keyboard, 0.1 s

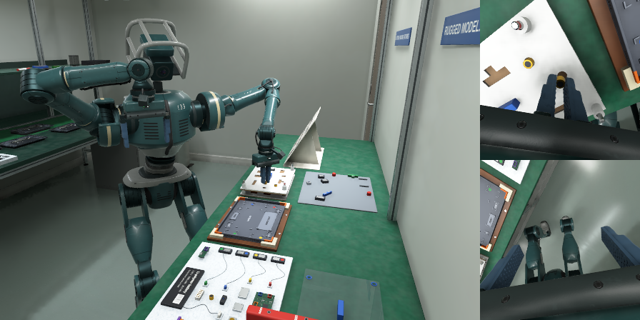R -278 271 978, 0 100 0, -88 0 -48, 110. L 112 546 1344, 1 100 0, -87 1 -49, 12. Base. Camera 616, 0 32 95, 100 0 0

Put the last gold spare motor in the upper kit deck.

L> a1 f3 x12
